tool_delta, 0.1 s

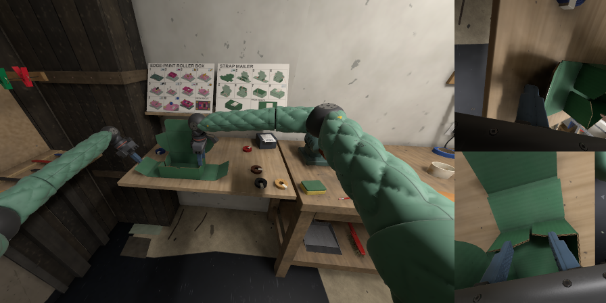R -134 459 665, 0 100 2, -9 2 -100, 54. L -498 514 719, 57 82 -5, 81 -58 -7, 0. Base. Head -8 31. Camera 540, 0 52 85, 100 0 0

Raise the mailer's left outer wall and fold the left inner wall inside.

R500500506500500500501 L500522499495499500518 B500500500 E501500
